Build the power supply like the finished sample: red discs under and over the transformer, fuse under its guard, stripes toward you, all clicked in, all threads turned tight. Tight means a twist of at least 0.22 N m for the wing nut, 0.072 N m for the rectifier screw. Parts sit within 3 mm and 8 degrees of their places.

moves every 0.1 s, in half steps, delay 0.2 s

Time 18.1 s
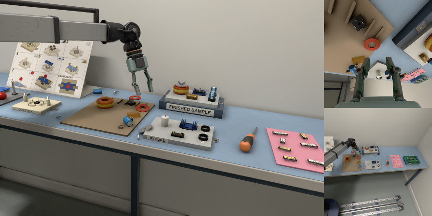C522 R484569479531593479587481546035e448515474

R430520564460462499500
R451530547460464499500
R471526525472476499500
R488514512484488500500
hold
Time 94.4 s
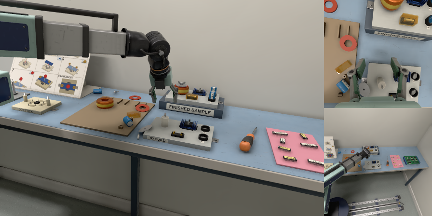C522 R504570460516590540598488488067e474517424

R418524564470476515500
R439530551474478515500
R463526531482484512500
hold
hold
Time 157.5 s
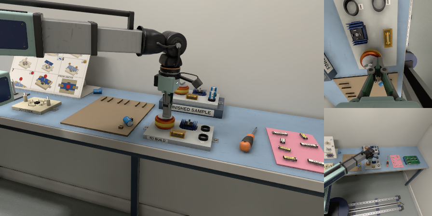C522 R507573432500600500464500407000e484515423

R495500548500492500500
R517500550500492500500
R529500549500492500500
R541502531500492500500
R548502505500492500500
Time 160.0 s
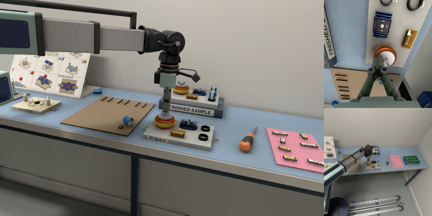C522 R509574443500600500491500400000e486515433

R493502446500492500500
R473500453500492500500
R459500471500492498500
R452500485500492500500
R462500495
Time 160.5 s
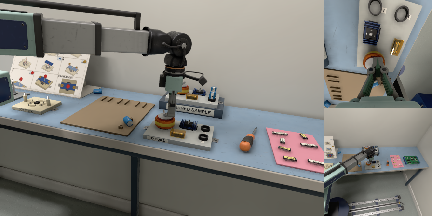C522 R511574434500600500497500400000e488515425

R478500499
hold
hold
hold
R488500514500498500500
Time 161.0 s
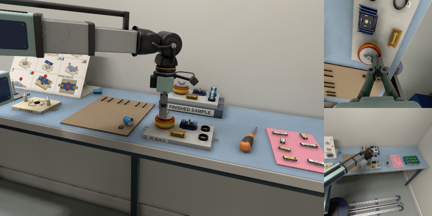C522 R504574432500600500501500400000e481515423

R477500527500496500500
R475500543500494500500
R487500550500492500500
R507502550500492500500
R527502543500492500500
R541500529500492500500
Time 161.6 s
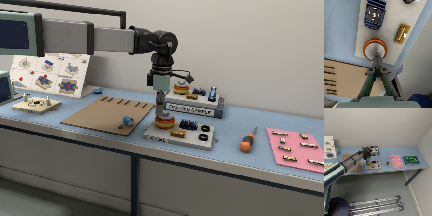C522 R501574438500600500504500400000e479515427

R552500515502492498500
R552502495502492498500
R545502475500492500500
R529500459500492500500
R517504448498492500500
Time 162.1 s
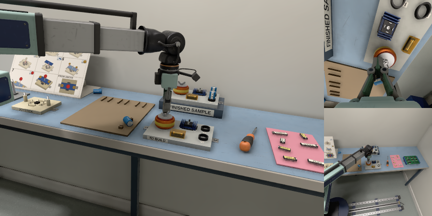C522 R509574443500600500510500400000e486516433

R497504446500492498500
R477500455500492500500
R475500473
hold
hold
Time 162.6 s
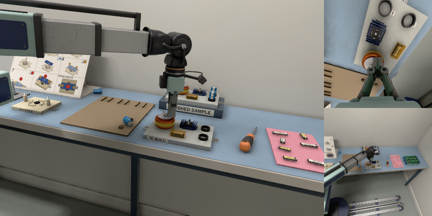C522 R511574434500600500515500401000e488516425

hold
hold
R484500498
R470500495
R470500495
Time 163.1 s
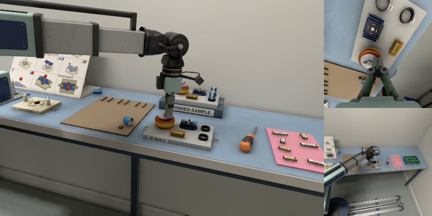C522 R509574433500600500516500401000e486516423

hold
hold
R500500500
hold
hold
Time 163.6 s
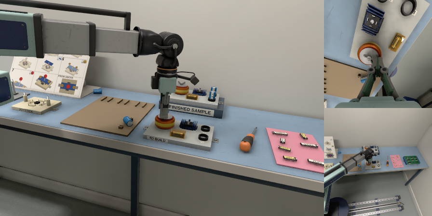C522 R505574432500600500516500401000e482516423

hold
R488500508
R476498513
R474484515
R486470512500500500526
R514470520
R533480529
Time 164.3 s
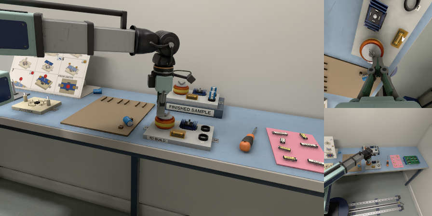C522 R502573434500600500516500401000e480515424

R533494527
hold
R506500504
hold
hold
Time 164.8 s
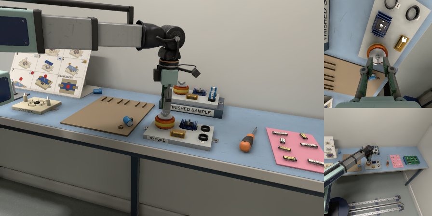C522 R507569438500600500516500401026e484512428

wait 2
R500510500500498498500
R500520500500494498500
R500530500500492500500
R500530500500492500500
R500520500500494500500
R500510500
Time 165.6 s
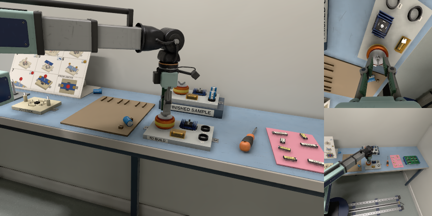C522 R507572438500600500519500402026e484514428

hold
hold
R500500500500500500474
hold
hold
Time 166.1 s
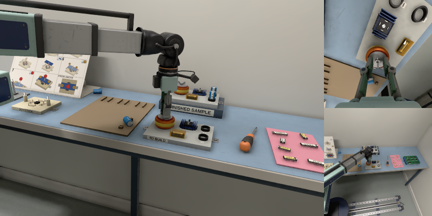C522 R507575438500600500522500402026e484516428

hold
R500500498500506500500
R500500500500538500500
R500500500500572500500
R500500500500600500500
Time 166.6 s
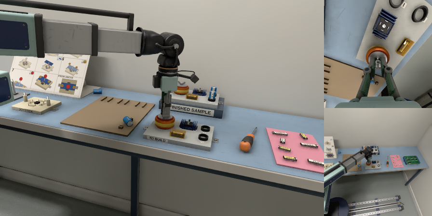C522 R507575438500600500521500402013e484516428

R500500498500610500500
R500500498500612500500
R500500498500612500500
R500500498500612500500
R500500498500606500500
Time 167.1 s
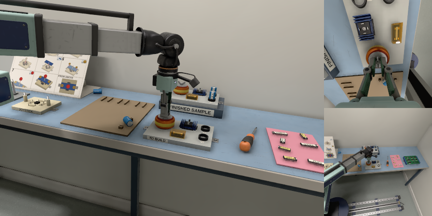C522 R507575438500600500465500406013e484516428

R500500500500576500500
hold
R500500500500514500500
hold
hold
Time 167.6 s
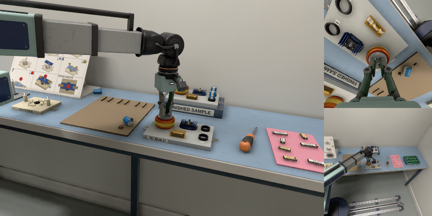C522 R507575438500600500411500454012e484516428

R500500500500538500500
R500500500500574500500
R500500500500604500500
R500500500500610500500
R500500500500612500500
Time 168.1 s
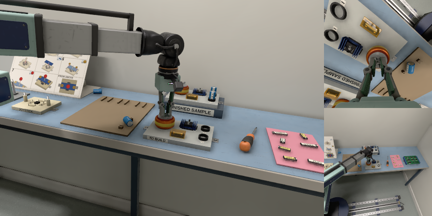C522 R507575438500600500404500471012e484516428

R500500500500614500500
R500500500500614500500
R500500500500610500500
R500500500500578500500
R500500500500544500500
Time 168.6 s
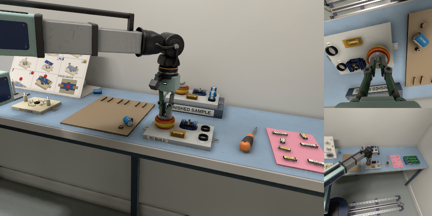C522 R507575438500600500413500549012e484516428

hold
hold
hold
R500500498500504500514
hold
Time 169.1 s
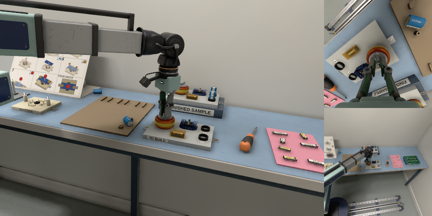C522 R507575438500600500434500575012e484516428

hold
hold
hold
hold
R498470500504496502500
R496444500508486506500
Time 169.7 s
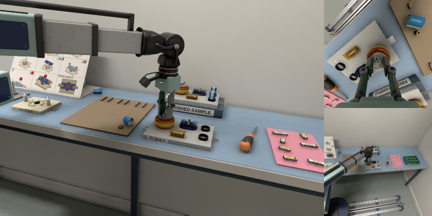C522 R507575438500600500435500576026e484516428

R482438496520462512500
R466458491533440521500
R450484485545424523500
R440500481551420521505
R435510478558420517500
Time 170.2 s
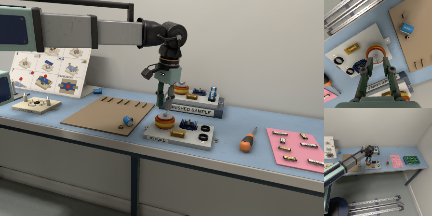C522 R504566438493599509423489562026e485510423

R430516480560422513500
R432520480564426508500
R434524484568430504500
R442530491568436500500
R452534499566444498500
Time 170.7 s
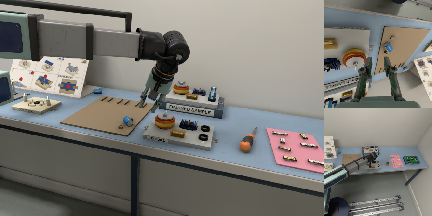C522 R491568433468587537406465500032e485517406

R470526503546462497500
hold
hold
hold
R500500498
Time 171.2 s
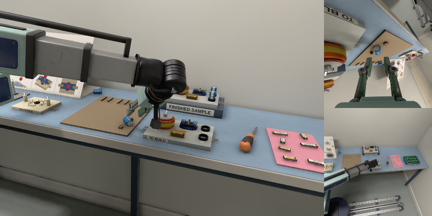C522 R481574433452569554414476455032e485530397

hold
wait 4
R492516508
R484534518
R475548527
R475548527
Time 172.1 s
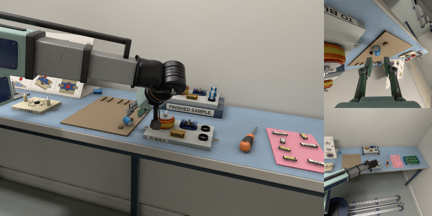C522 R481575433452569554414476454031e485531397

R481538522
R490526514
R496514506
hold
hold
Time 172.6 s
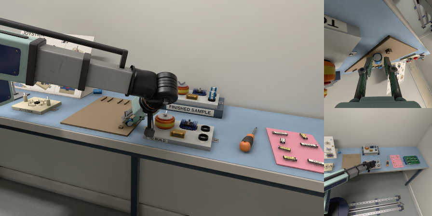C522 R477583438451569554415476454032e481538401

R500500500500500500469
hold
hold
hold
hold
hold
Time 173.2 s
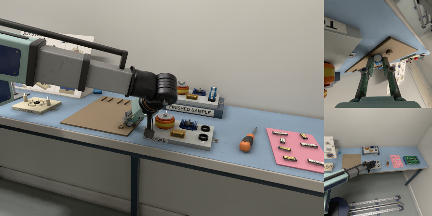C522 R476584438451569554414476454024e481539401

R500468500496506504500
R504438500490514510500
R516414498477530523500
R532412497467544535500
R554426495459554545500
R570442496455560549500
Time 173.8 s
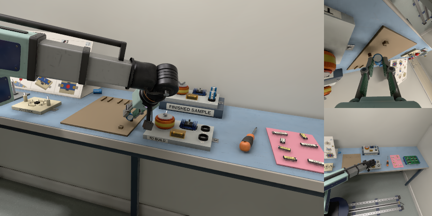C522 R477576438452569554413469462023e481532401

R582458494453562551500
R590470492453562551500
R594480492453562549500
R598486492453562547500
R600492492453562547500
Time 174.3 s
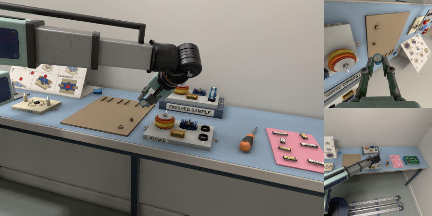C522 R490564437451569552422438509023e496521402

R602494493451562547500
R602498493451562547500
R602502493451562547500
R600506492451562545500
R598510492451562545500
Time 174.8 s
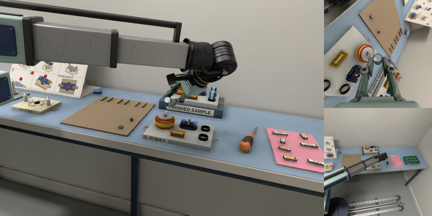C522 R513561435449570550469431565023e518519402

R594514492451562545500
R590520492451564545500
R580528494449564545500
R570538496451562545500
R552552497455556539500
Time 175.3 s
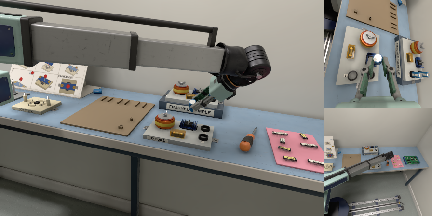C522 R534563433448570548525458587023e539521401

R534560497461548533500
R516548498473532521500
hold
R502506500
hold
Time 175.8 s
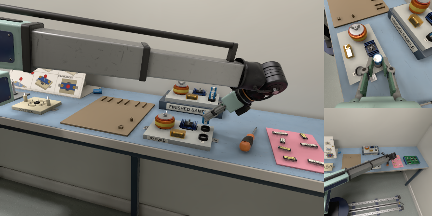C522 R545574432447570547564497577023e551531402

R500500500500500500500
hold
R500506498502504502500
R502512498502506502500
R502520498
R500522500
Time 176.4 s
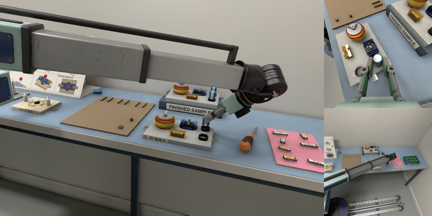C522 R545575432447570548566499575023e551531402

R500518500
hold
hold
hold
R500504500
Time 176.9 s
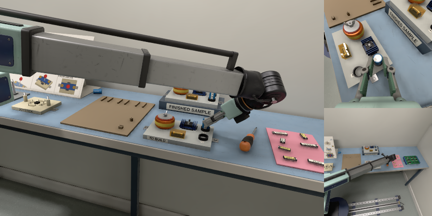C522 R545578432448570549568499574023e551535401

R500510500
R500516500
R500516500
R500518500
hold
hold
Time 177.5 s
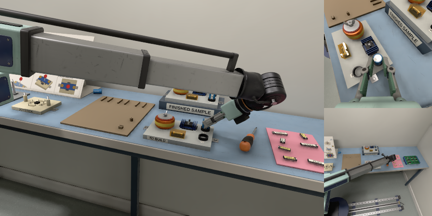C522 R545579432447569550568499574023e551536400

R500508500
R500500500
R500498500
hold
R500498500
hold
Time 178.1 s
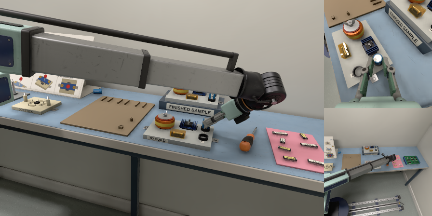C522 R545579432448570549568499574023e551536400

hold
hold
R500500500
R500502500500500500510
hold
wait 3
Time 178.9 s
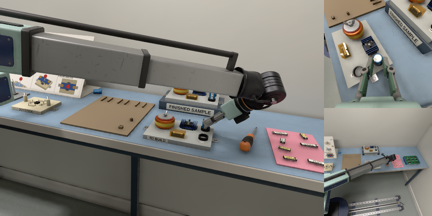C522 R545579432448570549568499574025e551536400

hold
R510476492
R516454484496502494500
R512450488479502477500
R498468500457504459500
R484484516443504445500
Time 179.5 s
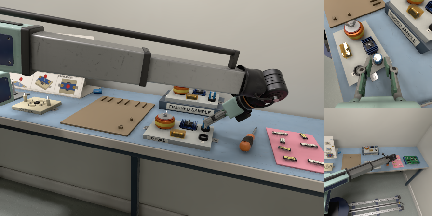C522 R547576431448570549568499573034e551532400

R475494521437506438467
R475502521438506436500
R480510518441506439500
R488518512459502455500
R494522506
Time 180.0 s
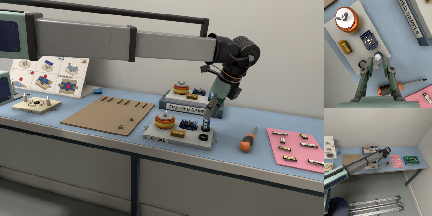C522 R545572432476595522570501571026e531516417

hold
R502510500
R500504500
hold
hold
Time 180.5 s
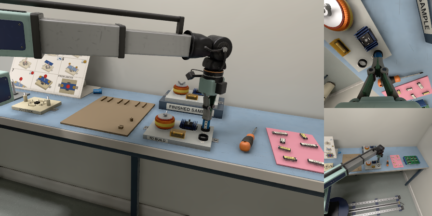C522 R542575434500600500571500570000e519516426

R500512500
R500518500
R500526500
R500530500
R502532500
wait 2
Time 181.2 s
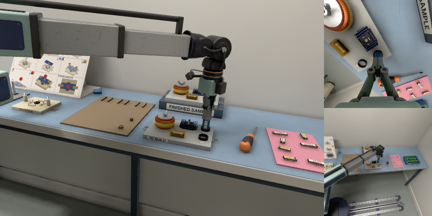C522 R542575434501600500571499570000e519517426

R500498500
R500470502500496502500
R490454508502470504500
R478446515504442504500
R459462529504418506500
R449476543504410504500
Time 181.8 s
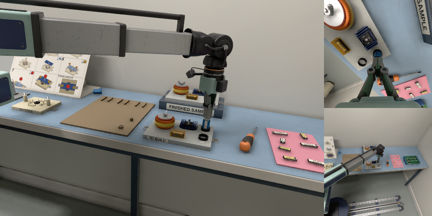C522 R543573435500600500570500571000e519514427

R433484552506408504500
R424490560508408504500
R418496564508410504500
R414498568508412504500
R410498570508414504500
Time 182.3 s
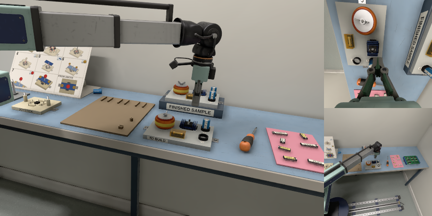C522 R531566443496600503512498599000e510509433

R408500572510414504532
R406502574510416502500
R404502574510418502500
R404502576512418502500
R404504578512418502500
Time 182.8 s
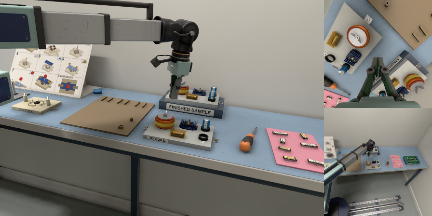C522 R512565459491599504450492586007e495508445

R404504578514420502500
R402504576514420500500
R402504576514420500500
R402506576514420500500
R402506578516420500500
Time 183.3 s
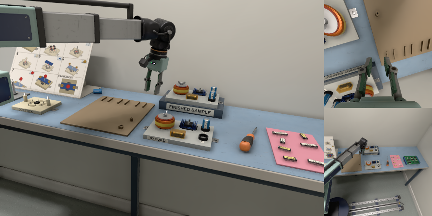C522 R491566475487599506410485541032e478509457

R402506578516420500500
R402506576518420500500
R404506576518420500500
R406508574518420498500
R406508574520418498500
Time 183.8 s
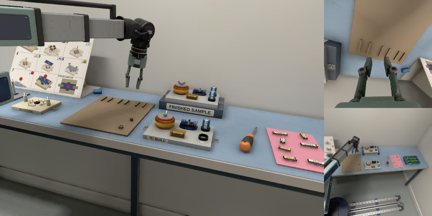C522 R470567492483598508403484482032e462511470

R408510572520418498500
R410510570522416499500
R414512568522416499500
R418512564524414497500
R425514558524416497500
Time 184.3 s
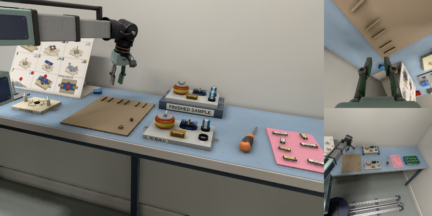C522 R450569508478597510431492428032e447513483

R431518552526416497500
R443524543526416497500
R455526533526420497500
R474520519518442496500
R488510510
